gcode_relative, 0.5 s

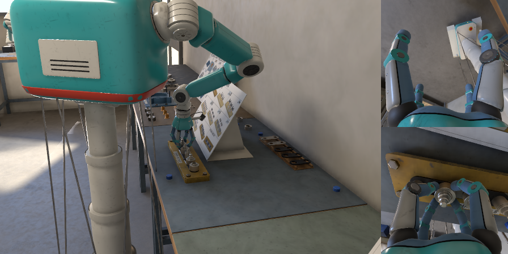R 298 -183 42, 6 5 -100, -99 8 -6, 31, tips 0 -21 123, 23 0 123, 0 23 123, -22 0 123. L 323 228 222, -1 0 -100, 50 -87 -1, 126, tips 0 73 123, 73 0 123, 0 -73 123, -73 0 123. Base. Camera -964 -624 597, 90 29 -34, 30 -95 -1

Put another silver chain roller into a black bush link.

T1 G91 G1 X0.0 Y0.0 Z0.0 A0.0 B0.0 C0.0 S44.5
T1 M100 (thumb) 0.0 -7.8 0.4
T1 M100 (index) 5.4 0.0 0.4
T1 M100 (middle) 0.0 5.3 0.3
T1 M100 (ring) -7.5 0.0 0.5
